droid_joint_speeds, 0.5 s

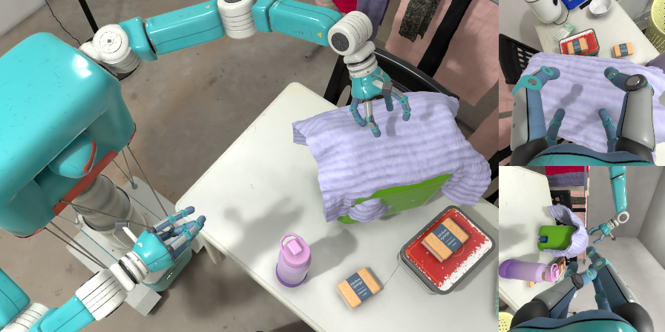R joints 55 18 -21 101 82 -60 24, 478 55 1107, 12 98 -18, 72 4 69, 0, tips 0 21 113, 18 0 131, 0 25 131, -18 0 131. L joints 81 71 -54 56 -87 67 -74, 668 501 1102, 65 -13 -75, 14 -95 29, 86, tips 0 50 124, 49 0 123, 0 -49 124, -49 0 123. Torso joints 394. Camera 759 -72 1923, -29 33 -90, 79 61 -3

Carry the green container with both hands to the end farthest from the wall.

[0.03, 0.02, -0.01, 0.02, 0.00, 0.01, 0.03, 1.00, 0.000, 0.003, -0.004, 0.000, 0.000, 0.000, 0.000, 0.000, 0.000, 0.000, 0.000, 0.000, 0.12, 0.00, -0.01, -0.06, 0.00, 0.09, -0.02, 0.32, 0.000, 0.000, 0.000, 0.000, 0.000, 0.000, 0.000, 0.000, 0.000, 0.000, 0.000, 0.000, -0.042]
